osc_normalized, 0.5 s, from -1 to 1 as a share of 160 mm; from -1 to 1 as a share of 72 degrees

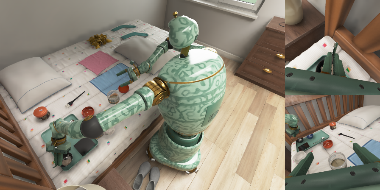R 502 213 211, 35 88 -32, 93 -37 0, 110. L 288 781 93, -44 49 -75, 75 67 0, 7. Base. Camera -158 587 923, 48 -44 -76, -65 -76 2

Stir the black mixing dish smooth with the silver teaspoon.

[0.000, 0.000, 0.000, 0.000, 0.000, 0.000, -1.00, 0.124, 0.138, 0.093, 0.195, 0.096, -0.411, 1.00, 0.000, 0.000, 0.000]
